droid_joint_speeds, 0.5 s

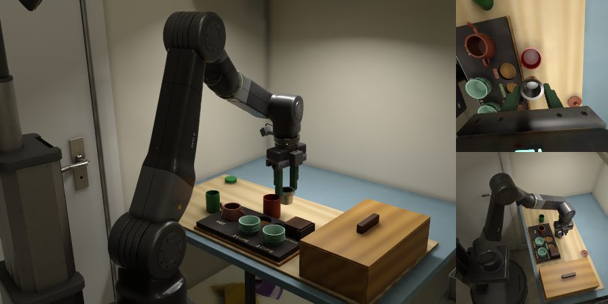R joints -20 33 85 0 63 -74, 542 103 113, 0 0 -100, 100 6 0, 48. Torso joints 397. Base. Camera -339 -805 641, 57 76 -32, 79 -61 -3

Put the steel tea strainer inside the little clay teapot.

[-0.42, -0.32, 0.31, 0.00, 0.02, 0.42, 0.62, 0.000, 0.000, 0.000, 0.000]
